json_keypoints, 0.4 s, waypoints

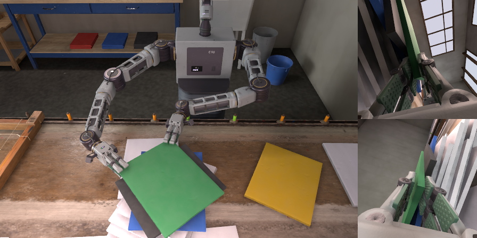R 846 -367 152, 66 75 2, 1 1 -100, 19. L 698 -181 150, 97 -24 1, -1 0 100, 15. Camera 1432 -109 1000, -72 -3 -69, -3 100 -1
{"right": {"points": [766.7, -456.6, 149.7, 845.8, -367.0, 171.3, 846.3, -366.4, 132.6]}, "left": {"points": [582.0, -152.3, 148.6, 698.2, -181.3, 167.5, 698.7, -181.2, 132.6]}}

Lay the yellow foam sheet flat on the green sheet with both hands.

{"right": {"points": [766.6, -458.1, 147.7, 845.7, -368.6, 175.3, 846.6, -367.9, 125.6]}, "left": {"points": [581.3, -152.1, 148.4, 697.5, -181.0, 174.5, 698.2, -180.6, 124.9]}}
